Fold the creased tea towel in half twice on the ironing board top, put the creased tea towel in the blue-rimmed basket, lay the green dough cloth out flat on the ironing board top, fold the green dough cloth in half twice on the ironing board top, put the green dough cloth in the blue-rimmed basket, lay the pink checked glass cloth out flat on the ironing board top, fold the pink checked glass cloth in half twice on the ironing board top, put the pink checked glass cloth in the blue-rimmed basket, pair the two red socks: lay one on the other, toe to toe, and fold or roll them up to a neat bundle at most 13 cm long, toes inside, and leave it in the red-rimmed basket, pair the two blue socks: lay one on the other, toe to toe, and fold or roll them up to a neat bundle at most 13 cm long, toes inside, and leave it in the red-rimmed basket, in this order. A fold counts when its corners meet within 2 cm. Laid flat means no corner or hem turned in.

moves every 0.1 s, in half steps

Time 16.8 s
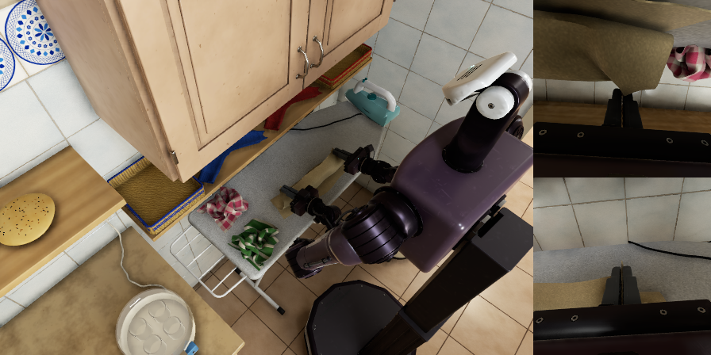C554 R563793497428520566567500574003e660744402 L509792451428520566432500426002e522740356

R484470513498500496500 L484470513498500496500e487498484
R483472515498500496500 L482474514e490500485
R481474516496500497500 L481476516497502499500e493500486
R481478516496502497500 L481478516496500497500e494500488
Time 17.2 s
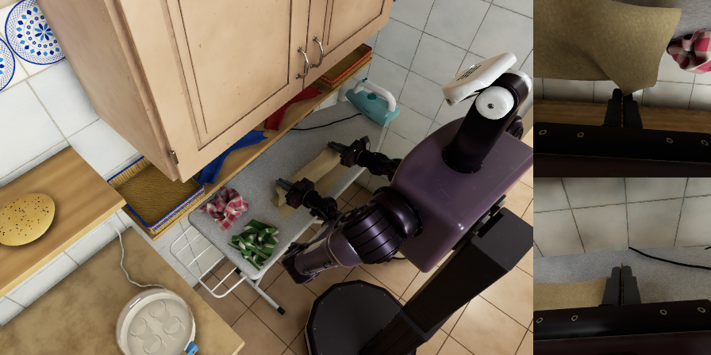C554 R559787501428523566568500574003e659744404 L505787455428523566432500426002e520740352

R481478516498500496500 L480480514498500496500e491496496
R481484516498500496500 L479484515498500496500
R480486519498500496500 L478486518496500497500
R478488518495500496500 L478488518496500497500
